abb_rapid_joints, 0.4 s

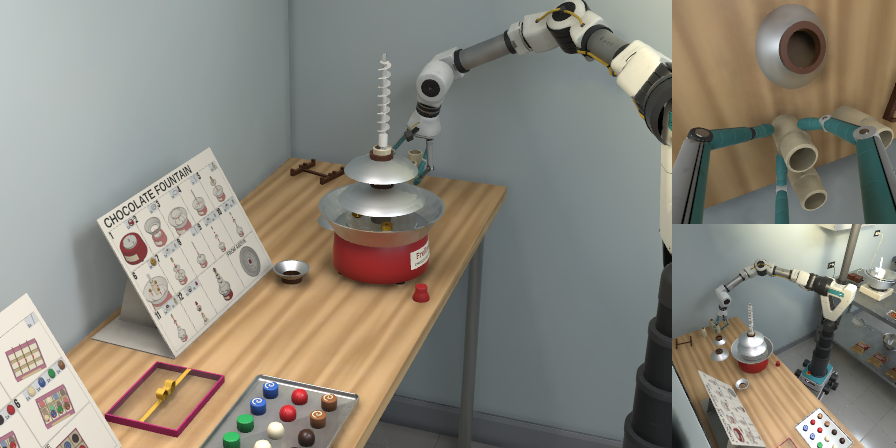R joints -57 110 20 61 -72 49 -137, 514 -732 42, 15 -25 -96, 48 -83 29, 39, tips 0 -21 197, 26 11 199, -26 11 198. Torso joints 388. Base. Camera 596 1836 1078, 4 -91 -42, -100 -5 0
MoveAbsJ [-56.9,109.9,20.2,60.7,-71.8,49.3,-136.7], vmax, fine, tool0;
g_MoveTo 39.1;
Set_thumb [0.0,-20.9,197.2];
Set_index [26.3,11.0,198.6];
Set_middle [-26.1,11.2,198.5];
Set_torso [388.3];
Set_base [0.0,0.0,0.0];

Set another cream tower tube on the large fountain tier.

MoveAbsJ [-49.4,108.8,18.5,62.9,-75.0,53.8,-135.9], vmax, fine, tool0;
g_MoveTo 24.1;
Set_thumb [0.0,-20.7,197.2];
Set_index [14.0,8.2,195.9];
Set_middle [-13.8,8.3,195.8];
Set_base [0.0,0.2,0.0];
